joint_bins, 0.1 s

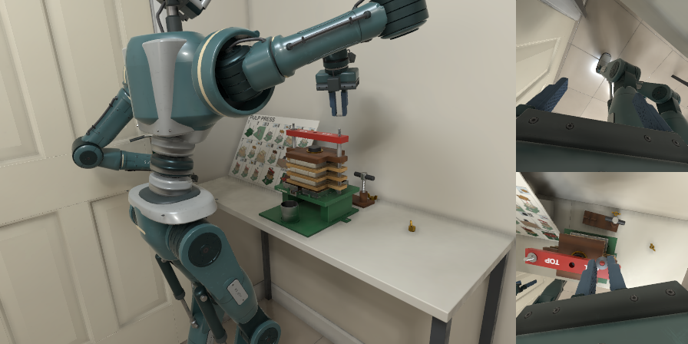R joints 119 53 -110 120 -84 74 42, 432 -186 1099, 24 10 -97, 39 -92 1, 19. L joints -49 19 3 124 -158 76 -156, 119 270 716, -3 -11 -99, 29 -95 9, 110. Torso joints 453. Base. Camera -377 -803 1239, 59 75 -30, 77 -63 -7

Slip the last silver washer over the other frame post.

128 141 127 135 130 128 102 0 128 128 128 128 128 128 128 255 128 128 128 128
